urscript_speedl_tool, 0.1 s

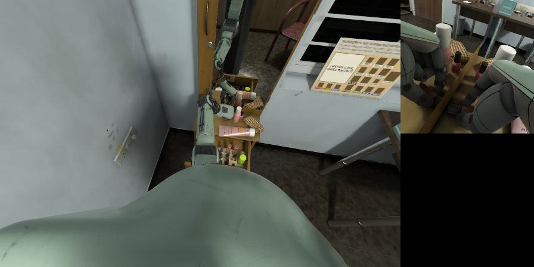R 163 846 654, 4 93 37, 99 0 -13, 2, tips 21 41 148, 22 71 149, 8 53 83, -13 49 74. Base. Camera 1005, 0 86 51, 100 0 0

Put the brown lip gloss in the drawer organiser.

speedl(in_tool([0.000, 0.000, 0.000, 0.00, 0.00, 0.00]), a=5)
rq_move(255)
set_thumb([0.000, 0.000, 0.000])
set_index([0.000, 0.000, 0.000])
set_middle([0.000, 0.000, -0.014])
set_ring([0.000, 0.000, -0.009])
set_base([0.000, 0.000, 0.00])
